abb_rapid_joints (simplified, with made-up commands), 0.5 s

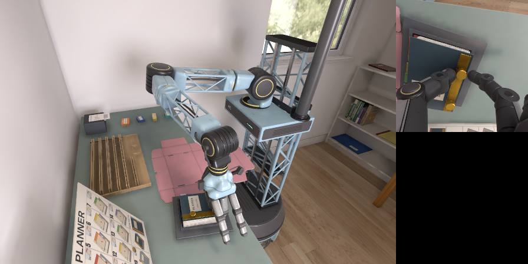R joints 8 83 88 113 -84 82 10, 483 444 84, -1 5 -100, -7 100 5, 19, tips 0 -23 176, 30 125 157, 0 20 179, -30 124 157. Torso joints 496. Base. Camera 728 865 717, -31 -78 -55, -94 35 3
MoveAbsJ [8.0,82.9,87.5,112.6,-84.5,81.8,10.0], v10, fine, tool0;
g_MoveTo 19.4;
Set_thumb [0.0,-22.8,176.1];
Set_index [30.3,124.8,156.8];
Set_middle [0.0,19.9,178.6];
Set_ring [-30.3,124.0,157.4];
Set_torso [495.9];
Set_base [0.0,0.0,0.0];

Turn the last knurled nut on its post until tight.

g_MoveTo 0.0;
Set_thumb [0.0,-8.0,169.9];
Set_index [30.3,115.1,164.5];
Set_middle [0.0,-2.8,168.5];
Set_ring [-30.3,115.4,164.5];
